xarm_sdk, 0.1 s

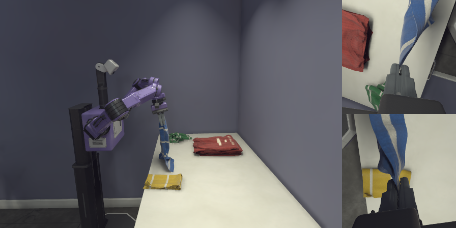R 447 -121 1112, 17 3 -98, 96 20 18, 6. L 433 113 1142, 26 0 -96, -96 -1 -26, 2. Base. Camera 559 -1463 1456, -4 98 -21, 100 4 -3
right.set_servo_cartesian([447.3, -121.0, 1112.0, 169.9, 0.3, 101.7])
right.set_gripper_position(54)
left.set_servo_cartesian([432.5, 112.6, 1141.6, -164.8, -0.2, -89.5])
left.set_gripper_position(16)
base.move(0.0, 0.0, 0.0)

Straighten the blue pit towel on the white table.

right.set_servo_cartesian([430.4, -132.7, 1162.8, 168.3, 0.3, 97.2])
right.set_gripper_position(19)
left.set_servo_cartesian([422.3, 111.6, 1190.5, -164.8, -0.1, -89.4])
left.set_gripper_position(0)
